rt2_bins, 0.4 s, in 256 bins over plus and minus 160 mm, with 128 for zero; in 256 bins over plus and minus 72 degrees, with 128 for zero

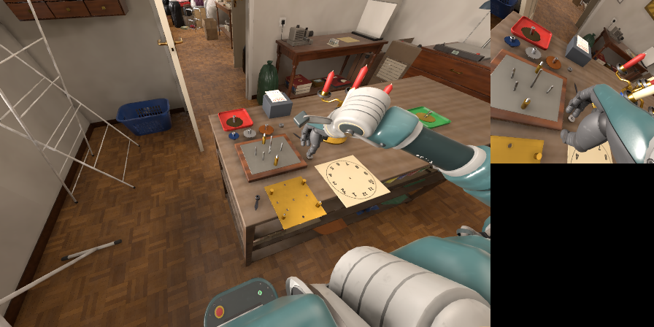R 409 -348 982, 1 1 -100, 94 -34 1, 29, tips 15 24 125, 24 68 125, 6 69 125, -10 40 66, -21 39 60. Base. Head -20 50. Camera 124 -32 1353, 60 -22 -77, -34 -94 0

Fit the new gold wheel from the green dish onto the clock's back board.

0 83 112 124 127 128 125 178 128 128 128 128 128 128 128 128 128 128 128 128 128 128 128 128 128 128 128 128
